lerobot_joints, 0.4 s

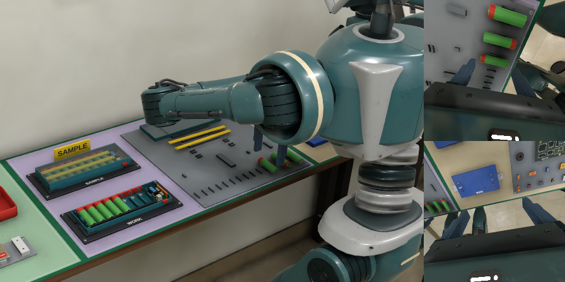R joints 101 82 -87 131 -79 100 -129, 313 -322 221, -1 -1 -100, -1 -100 1, 110. L joints 68 20 -93 122 -113 93 13, 280 18 46, 0 0 -100, -100 -1 0, 75. Torso joints 390. Base. Camera -739 1025 934, 67 -54 -52, -60 -80 5
{"right_j1.pos": 101.3, "right_j2.pos": 82.2, "right_j3.pos": -86.8, "right_j4.pos": 131.4, "right_j5.pos": -79.3, "right_j6.pos": 100.4, "right_j7.pos": -129.3, "right_grip.pos": 100, "left_j1.pos": 68.1, "left_j2.pos": 19.7, "left_j3.pos": -92.6, "left_j4.pos": 121.9, "left_j5.pos": -112.5, "left_j6.pos": 92.8, "left_j7.pos": 13.0, "left_grip.pos": 68, "t1.pos": 390.2, "forward.pos": 0.0, "left.pos": 0.0, "turn_left.pos": 0.0}

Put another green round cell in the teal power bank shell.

{"right_j1.pos": 101.3, "right_j2.pos": 82.2, "right_j3.pos": -86.8, "right_j4.pos": 131.4, "right_j5.pos": -79.3, "right_j6.pos": 100.4, "right_j7.pos": -129.3, "right_grip.pos": 100, "left_j1.pos": 67.8, "left_j2.pos": 19.3, "left_j3.pos": -93.1, "left_j4.pos": 121.4, "left_j5.pos": -113.1, "left_j6.pos": 92.2, "left_j7.pos": 11.8, "left_grip.pos": 68, "t1.pos": 390.1, "forward.pos": 0.1, "left.pos": 0.0, "turn_left.pos": 0.0}
